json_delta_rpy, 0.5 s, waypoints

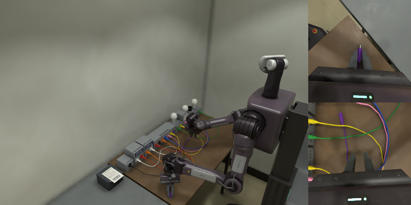R 523 -95 63, 7 -33 -94, -98 -21 0, 22. L 365 420 15, -24 25 -94, 72 70 0, 10. Base. Camera -184 1227 1132, 56 -68 -47, -77 -63 -1

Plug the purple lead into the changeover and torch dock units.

{"right": {"position": {"x": 14.5, "y": 2.7, "z": -0.9}, "rotation": {"roll": 0.0, "pitch": -0.4, "yaw": 0.4}}, "left": {"position": {"x": -0.9, "y": 27.6, "z": 48.4}, "rotation": {"roll": -0.1, "pitch": -0.2, "yaw": -2.6}, "grip": 0.00}, "base": {"forward": 0.2, "left": 0.0, "turn_left": 0.0}}
